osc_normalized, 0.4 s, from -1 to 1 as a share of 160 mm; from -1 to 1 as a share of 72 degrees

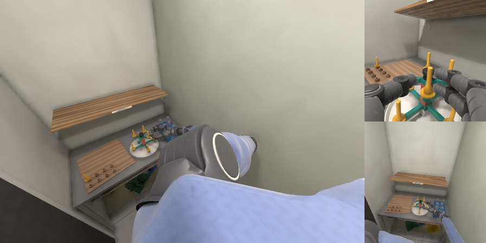R 512 -809 999, 98 15 -13, 15 -99 2, 30, tips 0 -27 176, 15 25 178, -15 26 178. Base. Head -77 38. Camera 70 -96 1759, 18 -76 -62, -97 -23 0

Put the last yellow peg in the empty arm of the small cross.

[0.295, 0.534, -0.116, 0.000, 0.000, 0.000, 0.60, 0.000, 0.000, 0.000, 0.000, 0.000, 0.000, 0.000, 0.000, 0.000, 0.000, 0.000, 0.000, 0.000, 0.000]
